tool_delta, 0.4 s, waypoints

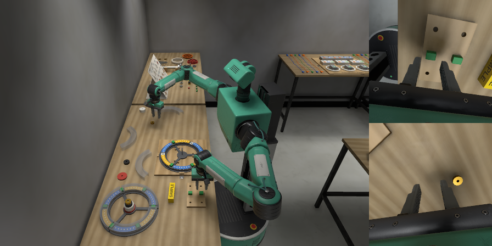R -211 978 1469, 0 100 0, -90 0 43, 37. L 84 1035 866, 0 100 0, -100 0 2, 37. Base. Camera 1104, 0 58 82, 100 1 0

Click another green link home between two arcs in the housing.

R500500500 L500501542500500499500 B500500500
